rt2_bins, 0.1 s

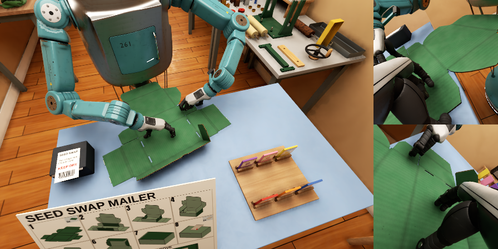R 482 -68 14, 4 5 -100, 36 93 7, 96, tips 19 -13 119, 21 99 125, 4 100 126. L 405 127 6, -21 -7 -97, 6 99 -9, 36, tips 16 -11 112, 15 -82 113, 6 -43 75. Base. Camera 887 -162 667, -50 28 -82, 49 87 0

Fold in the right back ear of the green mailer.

0 128 128 128 128 128 128 0 128 128 128 128 128 128 128 128 128 128 125 128 128 128 128 160 128 128 128 128 128 128 128 128 128 128 128 128
